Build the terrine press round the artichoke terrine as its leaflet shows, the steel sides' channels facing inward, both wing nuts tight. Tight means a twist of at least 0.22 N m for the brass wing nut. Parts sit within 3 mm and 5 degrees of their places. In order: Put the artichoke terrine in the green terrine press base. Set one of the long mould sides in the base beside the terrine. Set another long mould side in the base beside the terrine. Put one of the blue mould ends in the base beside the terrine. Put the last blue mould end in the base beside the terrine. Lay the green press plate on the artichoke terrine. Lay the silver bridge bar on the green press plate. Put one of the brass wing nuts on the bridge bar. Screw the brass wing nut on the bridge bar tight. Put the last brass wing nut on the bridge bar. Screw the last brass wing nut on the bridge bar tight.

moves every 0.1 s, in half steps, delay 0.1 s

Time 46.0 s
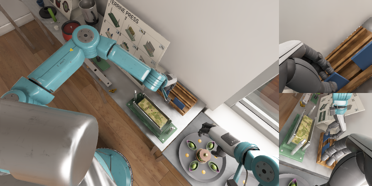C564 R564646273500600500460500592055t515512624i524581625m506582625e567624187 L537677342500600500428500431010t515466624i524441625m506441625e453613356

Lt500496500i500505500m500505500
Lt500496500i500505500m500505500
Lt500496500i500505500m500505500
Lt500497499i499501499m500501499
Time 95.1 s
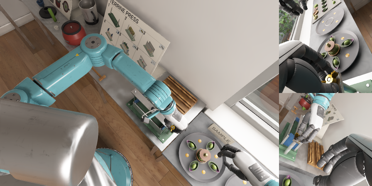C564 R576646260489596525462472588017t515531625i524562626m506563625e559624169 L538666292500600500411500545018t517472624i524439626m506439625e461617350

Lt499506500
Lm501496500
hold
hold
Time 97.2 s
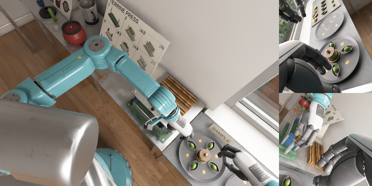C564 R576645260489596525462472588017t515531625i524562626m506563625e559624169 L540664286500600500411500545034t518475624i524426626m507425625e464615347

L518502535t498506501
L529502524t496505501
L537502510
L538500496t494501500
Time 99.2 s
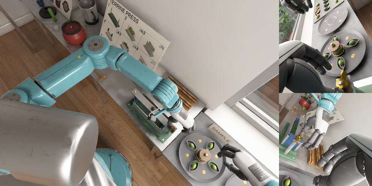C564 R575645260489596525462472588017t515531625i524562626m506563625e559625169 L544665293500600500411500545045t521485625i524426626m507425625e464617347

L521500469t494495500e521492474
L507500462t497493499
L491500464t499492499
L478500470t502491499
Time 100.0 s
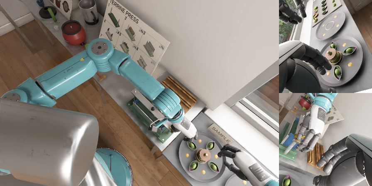C564 R576646260489596525462472588017t515531625i524562626m506563625e559624169 L543665284500600500411500545033t510474623i524426626m507425625e467615344

L483504536t505506501
L500502539t502508501
L512502530t499508501
L516502519t497507501
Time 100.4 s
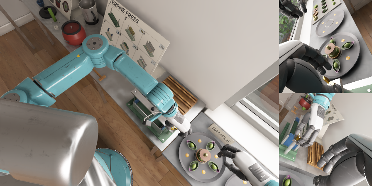C564 R575646260489596525462472588017t515531625i524562626m506563625e559624169 L540665290500600500411500545036t521477624i524426626m507425625e463616348

L511500511t495505500
Lt494502500
Lt493500499
Lt493499499
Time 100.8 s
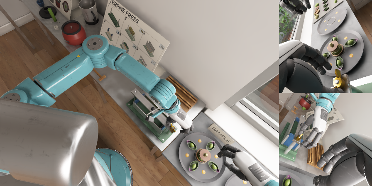C564 R575645260489596525462472588017t515531625i524562626m506563625e559624169 L542665293500600500410500545044t519484625i524426626m507425625e463617348

L502500501t494498499
L504500501t495497500
L508500501
L512500503t496496500
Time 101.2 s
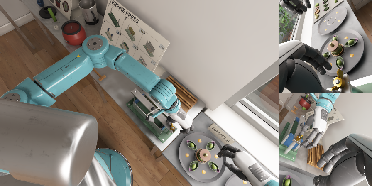C564 R575645260489596525462472588017t515531625i524562626m506563625e559624169 L542665293500600500410500545043t515484624i524426626m507425625e463617348

L514500503
L513500501t497495499
L513500501t497494499
L515500500t497493499
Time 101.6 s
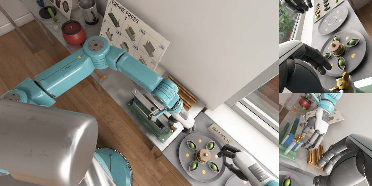C564 R575645260489596525462472588017t515531625i524562626m506563625e559624169 L544665293500600500410500545044t515485625i524426626m507425625e464617347

L516500498t497492499
L515500495t497491499e508494490
L513500494501502498500t497488499
L514500493t497486499
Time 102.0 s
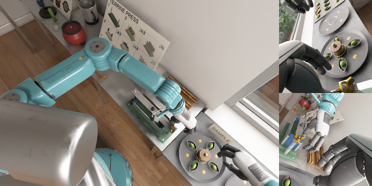C564 R575645260489596525462472588017t515531625i524562626m506563625e559624169 L546665293499600500410499544047t515488625i524426626m507425625e466617345

L514500491t497484498
L515500489t497482498
L514500486t498479497
L512500485t499477497
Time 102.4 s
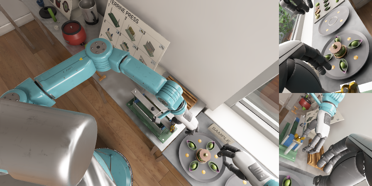C564 R575645260489596525462472588017t515531625i524562626m506563625e559624169 L547665292499600501411499545050t514491625i524426626m507425625e467616344

L511500483t500474497
L510500480t501471496
L508500480t503469496
L507500477t505467495
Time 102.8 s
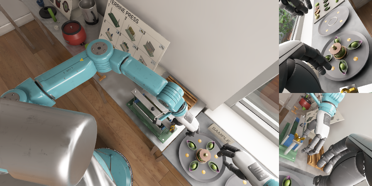C564 R575645261489596525462472588017t515531625i524562626m506563625e559624169 L547665290499600501411499545051t510492624i524426626m507425625e468616343

L504502500500500500500t507465494
Lt510464494
Lt509464493
Lt508465492
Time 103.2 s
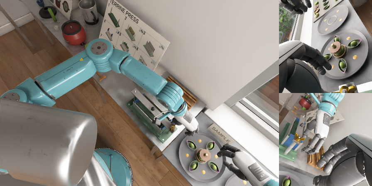C564 R575645260489596525462472588017t515531625i524562626m506563625e559624169 L547666291498600502410498544046t512487624i524426626m507425625e467616343

Lt508465492
L510500487t507465491
L507498488t507464491
L498494495
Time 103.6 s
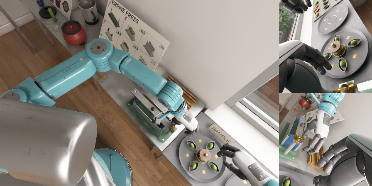C564 R575645261489596525462472588017t515531625i524562626m506563625e559624169 L546666292498600502410497544044t513485624i524426626m507425625e467616343

L489482500t507466491
L488456504t507469491
L481436514t503489498i500505500m500503501
L453448542496500500500t500502501i500506500m500505501
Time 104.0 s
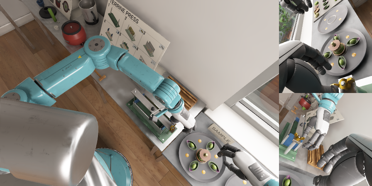C564 R576646260489596525462472588017t515531625i524562626m506563625e559624169 L544663294499600502411498545031t516472623i524426626m507425625e465615346

L423478579t497517505m500505500e416494570
L409490595497500501500t497510503m500504500e397500575
L407490594497500501500e390502566
L408490593497500503500t499501500m500501500e388508555
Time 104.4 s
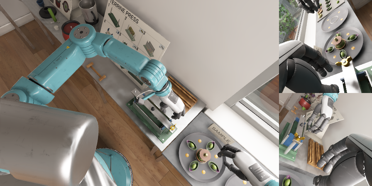C564 R576646260489596525462472588017t515531625i524562626m506563625e559624169 L530655307500600500411500545028t516474624i524432626m507431626e449612358

L409492595497500503500e385510545
L408494597497500503500e385512534
L409492595497500503500e387514524
L408490593497500503500e385510515
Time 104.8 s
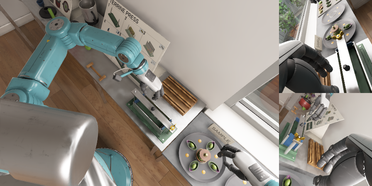C564 R576646260489596525462472588017t515531625i524562626m506563625e559624169 L511653326499600498410500544028t515475625i524432626m507432626e425614368

L407492594497500503500e393510505
L407492594497502503500e400510497
L409492595497502503500e405506490
L409492595497500501500e413502485
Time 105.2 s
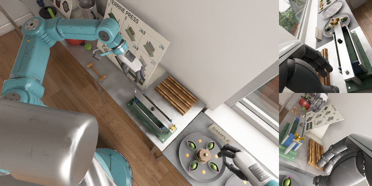C564 R575645260489596525462472588017t515531625i524562626m506563625e559624169 L492651346498600495410500544028t515475625i524432626m507432626e402617369

L409490595497500501500
L409492595497500503500
L412492592497500503500
L417492585
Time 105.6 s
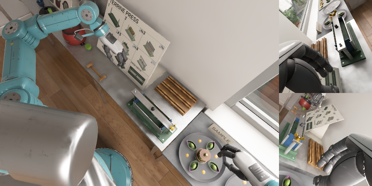C564 R575646260489596525462472588017t515531625i524562626m506563625e559624169 L472649365498600493411501545028t515475625i524432626m507432626e386617365

L428494573497500501500
L450500551
L470506531
hold
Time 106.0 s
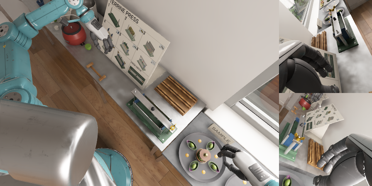C564 R575646260489596525462472588017t515531625i524562626m506563625e559624169 L457648381498600491410502544028t515475625i524432626m507432626e379618363

L497502503
hold
hold
B500502500
B500509500
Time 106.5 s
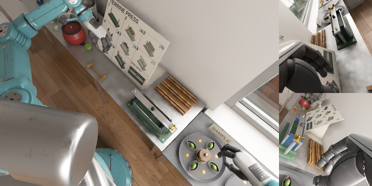C564 R576646260489596525462472588017t515531625i524562626m506563625e559624169 L456649382497600491410502544028t515475625i524432626m507432626e379618363

B500521500
B500534500
B501545501
B501554501
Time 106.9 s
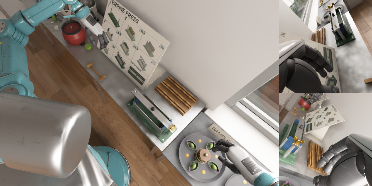C564 R570646266489596526462472588017t515531625i524562626m506563625e553624175 L450649387497600491410501544028t515475625i524432626m507432626e373618369

B501560500
B500562500
B500561500
B501557500
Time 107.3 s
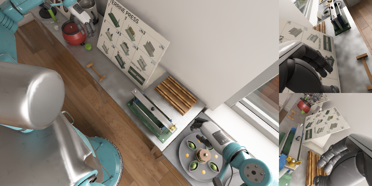C564 R552646285489596525462472588017t515531625i524562626m506563625e536624194 L432649406497600491410501544028t515475625i524432626m507432626e356618387

B501551500
B500542500
B500531500
B500518500
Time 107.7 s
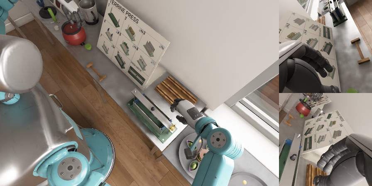C564 R535645303489596525462473588017t515531625i524562626m506563625e518624212 L415649424497600491410502544028t515475625i524432626m507432626e338618406

hold
hold
hold
hold
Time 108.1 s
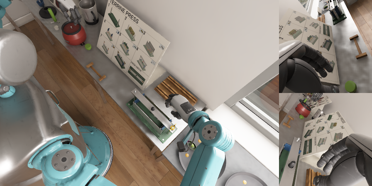C564 R534646305489596525462472588017t515531625i524562626m506563625e517624213 L413649426497600491410502544028t515475625i524432626m507432626e337618407

hold
hold
hold
L511514515
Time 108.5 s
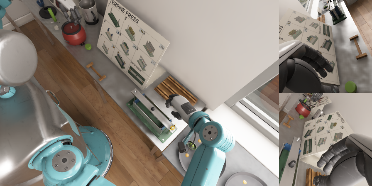C564 R534646305489596525462472588017t515531625i524562626m506563625e517624213 L414649426497600491410501544028t515475625i524432626m507432626e337618407

L524528533
L538546551
L548556564502500501500
L555566569
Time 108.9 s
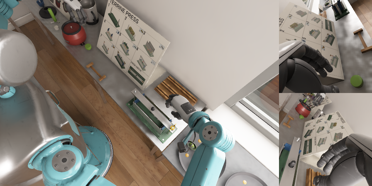C564 R534646305489596525462472588017t515531625i524562626m506563625e517624213 L419656434497600491410502544028t515475625i524432626m507432626e343620409

L556570565
L550570552503498503500
L542568534
L538566519
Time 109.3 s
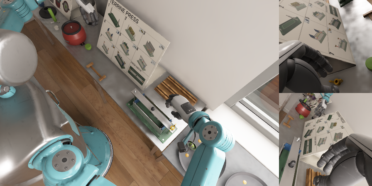C564 R534646305489596525462472588017t515531625i524562626m506563625e517624213 L430670446496600491410500544028t515475625i524432626m507432626e362624413

L533564509e544520498
L527552502e531514497
L520536499
L509520499
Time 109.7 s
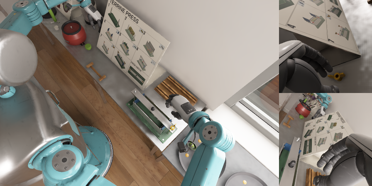C564 R534645305489596525462472588017t515531625i524562626m506563625e517624213 L436682448496600492410500544028t515475625i524432626m507432626e372629413

L502506501
hold
hold
hold
L507510494501506498500
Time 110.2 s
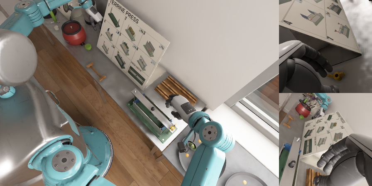C564 R534646305489596525462472588017t515531625i524562626m506563625e517624213 L437683448496600492410500544028t515475625i524432626m507432626e373630413

L514522486501512498500
L517530483498512499500
L516532487500510500500
L511532489500506500500
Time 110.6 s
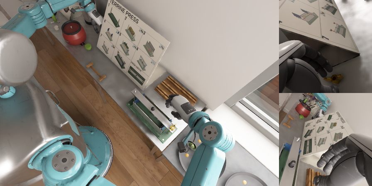C564 R534646305489596525462472588017t515531625i524562626m506563625e517624213 L440688445496600492413501550028t515475625i524432626m507432626e376632412

L507530492
L503518497
hold
hold
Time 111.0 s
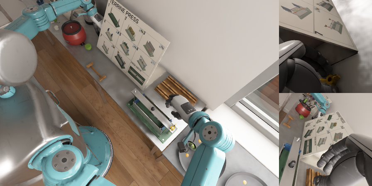C564 R534645305489596525462472588017t515531625i524562626m506563625e517624213 L441693444496600492414500552028t515475625i524432626m507432625e379634411

Lt500496500i500504500m500503500
Lt500494500i500506500m500505500
Li500506500m500505500
Lt500495500i500506500m500505500
Lt500495500i500506500m500505500
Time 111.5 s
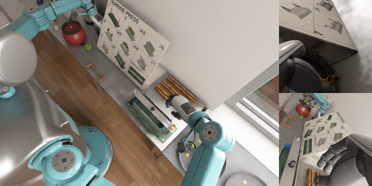C564 R534646305489596525462472588017t515531625i524562626m506563625e517624213 L441693444496600492414500551017t515470625i524438626m507437625e378634411

Lt500495500i500506500m500505500
Lt500500499i500502500m500505500
Lt500496499i499503499m500501499
Lt501491497i499505498m499502498
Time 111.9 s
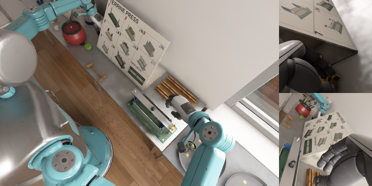C564 R534646305489596525462472588017t515531625i524562626m506563625e517624213 L441693444496600492414500551012t515468625i524442626m507441626e378634411

Lt501485496i499506498m499504498
Lt502485496i499507498m499505498
Lm500506498
Li498507497
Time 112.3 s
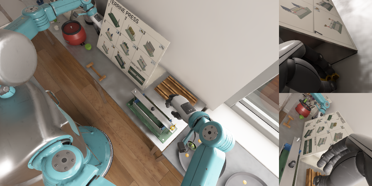C564 R534646305489596525462472588017t515531625i524562626m506563625e517624213 L441693444496600492414500551009t515465624i525443626m506441625e378634411

Lt501488496
hold
L499496502
L490478509
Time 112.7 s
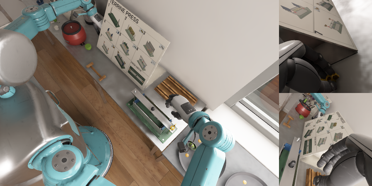C564 R534646305489596525462472588017t515531625i524562626m506563625e517624213 L441693444496600492414500551009t515466624i524443625m506441625e378634411

L480454518
L469432520
L460416514
L449404499e434456510
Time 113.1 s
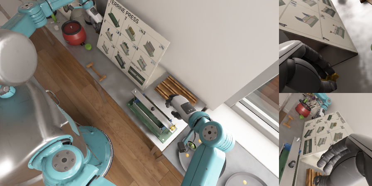C564 R534646305489596525462472588017t515531625i524562626m506563625e517624213 L436682448496600493414500551009t515466624i524443625m506441625e376631412

L438400478e408458505
L431416447e387468496
L430434421e379476485
L443452398497496501500
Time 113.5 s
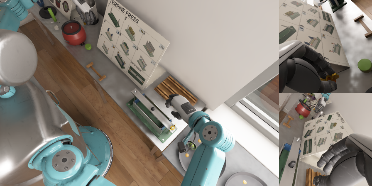C564 R534646305489596525462472588017t515531625i524562626m506563625e517624213 L423663440496600493414500551009t515466624i524443625m506441625e357623413

L468462386497490501500
L509476383497480501500
L549484388498472499500
L574492394498466499500
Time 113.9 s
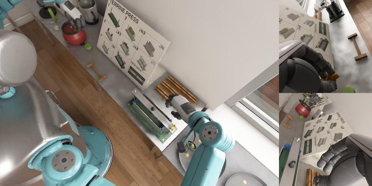C564 R534645305489596525462472588017t515531625i524562626m506563625e517624213 L422656415496600493408499539009t515466624i524443625m506441625e337620407

L585494398498464499500
L588496402498464499500e548494519
L590496402499466497500e567488522
L591496400499464497500
